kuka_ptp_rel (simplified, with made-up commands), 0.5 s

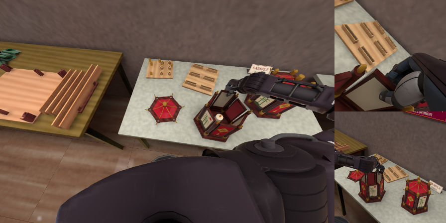R joints 33 91 -58 117 41 -50 70, 406 -411 207, -2 -2 -100, 93 -36 -1, 6, tips 13 29 105, 20 48 105, 5 47 105, -8 35 49, -19 35 44. Torso joints 750. Base. Camera 113 -17 692, 46 -10 -88, -21 -98 0

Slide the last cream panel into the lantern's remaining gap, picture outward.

PTP_REL {A1 -0.89, A2 -0.85, A3 -0.81, A4 -0.83, A5 -2.51, A6 1.17, A7 1.70}
GRIP(0.0)
